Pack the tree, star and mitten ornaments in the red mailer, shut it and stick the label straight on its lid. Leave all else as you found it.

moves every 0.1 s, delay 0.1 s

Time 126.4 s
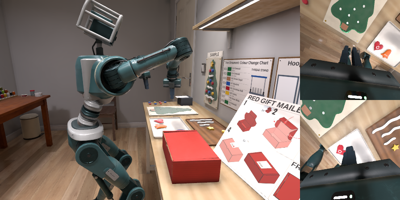C513 R537561530504599516597500474000e535487445 L495550572516599506541499409012e435512617

B520538524
B520538523
B519536522
B518534522
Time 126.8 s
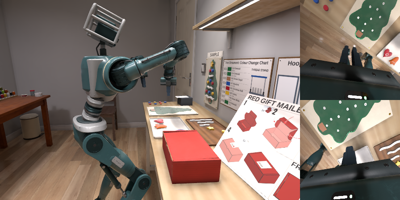C513 R533561556503599516598500481000e537487472 L489550595515599508547499412012e426512636

B517532521
B517531519
B516529518
B514527517
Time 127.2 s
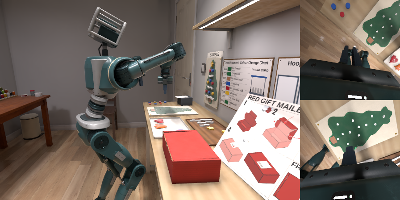C513 R529561578502599516599500487000e538487495 L482550614515599508553499415012e416512651

B513525515
B512522514
L500500500 B511519512
B509517511
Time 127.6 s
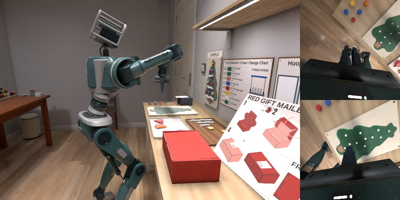C513 R525561594501599516600500492000e538487512 L477550628515599509556499417012e409512663

B508515509
B506512508
B505509506
B504506504
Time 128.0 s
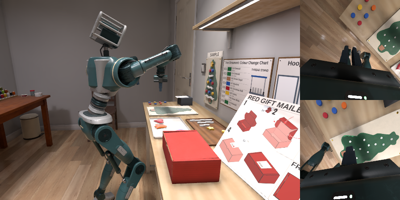C513 R522561604501599516600500494000e537487522 L473550636514599509558499419012e404512670

hold
hold
hold
hold
